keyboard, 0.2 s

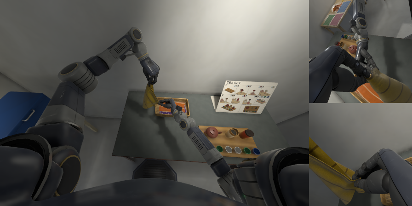R 39 593 401, -87 35 35, 37 0 93, 0, tips 14 41 125, 24 49 125, 3 49 126, -10 40 62, -21 40 55. L -24 437 441, 0 100 0, -76 0 65, 0, tips 13 -43 124, 26 -46 124, 9 -52 127, -10 -43 56, -22 -41 51. Base. Head 3 56. Camera 871, 0 83 56, 100 0 0

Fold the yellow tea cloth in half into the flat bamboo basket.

R> d4 r3 w1 k1 q1 l1 ring 0 0 -2 little -1 0 -1 L> r1 w2 q3
